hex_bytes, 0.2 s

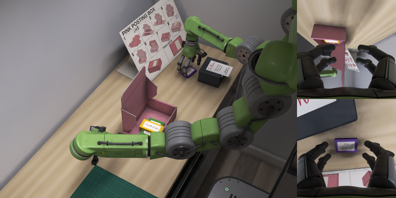R 201 1242 1350, 1 100 -1, -67 0 -74, 90, tips 18 -53 147, 18 53 147, -18 53 147, -18 -53 147. L -149 1137 840, 24 71 67, -94 -1 34, 50, tips 18 33 132, 18 -33 132, -18 -33 132, -18 33 132. Base. Camera 1287, 0 74 67, 100 0 0

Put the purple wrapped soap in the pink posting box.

7FE7F98C78008008004978008008008008008008008008008008008008008008008008008009A8800800800800800800800800800800800800800800800
